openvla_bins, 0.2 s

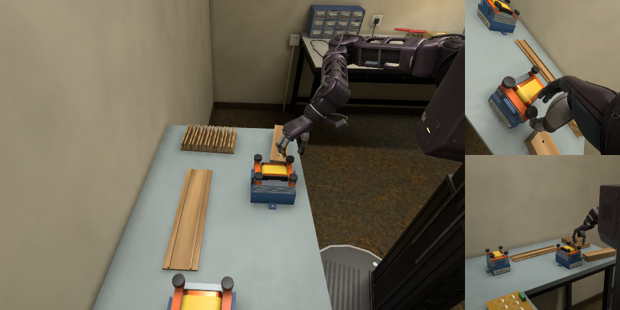R 180 -10 800, -1 75 66, -98 13 -17, 38, tips 12 14 104, 20 64 105, 5 64 105, -8 33 54, -18 33 48. Base. Camera 662, 1 -75 -66

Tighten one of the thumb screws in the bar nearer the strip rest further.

124 127 124 129 118 119 127 129 128 128 128 128 128 128 130 128 128 128 128 128 128 129 128 128 128
